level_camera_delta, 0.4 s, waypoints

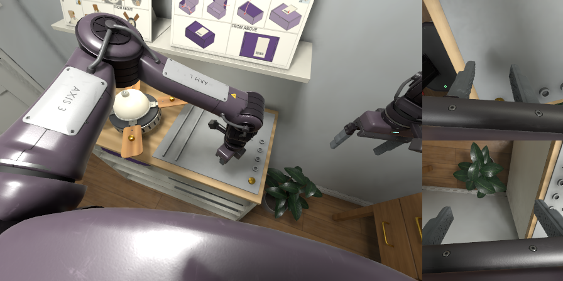R 418 406 238, 0 100 0, -98 0 18, 110. L 60 563 287, -9 99 8, 67 0 74, 46. Base. Head 10 57. Camera 1497, 0 84 54, 100 0 0

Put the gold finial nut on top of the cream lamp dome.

R500500500 L608544438491492489500 B500500500
